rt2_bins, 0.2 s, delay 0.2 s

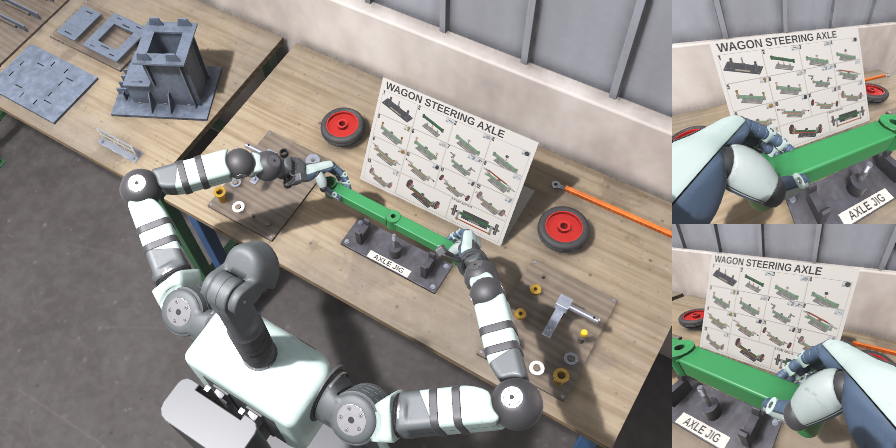R 522 -147 182, -5 70 -72, 100 -1 -7, 24, tips 11 24 104, 14 60 105, 3 61 105, -11 61 102. L 528 142 178, -6 -70 -71, -100 1 8, 24, tips 14 -22 104, 18 -58 106, 3 -59 106, -10 -60 103. Base. Camera -228 -553 1743, 37 36 -86, 55 -83 -11

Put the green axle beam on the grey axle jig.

0 128 128 123 128 128 127 226 129 128 127 128 128 128 128 128 128 128 128 128 128 128 123 128 127 128 226 128 128 128 128 128 128 128 128 128 128 128 128 128 128 128
